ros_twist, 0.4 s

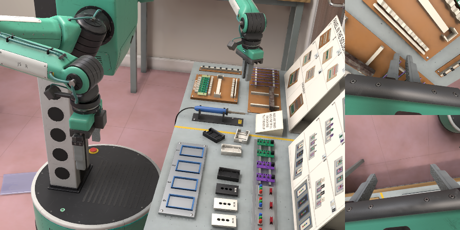R 208 -661 928, 0 0 -100, 0 100 0, 110. L 585 35 832, 0 1 -100, -55 83 1, 13. Base. Camera 543 -1580 1621, -12 85 -52, 99 16 3

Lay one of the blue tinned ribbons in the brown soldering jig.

right_twist: {linear: {x: 0.000, y: 0.000, z: 0.000}, angular: {x: 0.00, y: 0.00, z: 0.00}}
right_gripper: {position: 0.110}
left_twist: {linear: {x: 0.176, y: 0.034, z: -0.013}, angular: {x: 0.00, y: 0.02, z: -1.15}}
left_gripper: {position: 0.013}
cmd_vel: {linear: {x: 0.000, y: 0.000}, angular: {z: 0.000}}
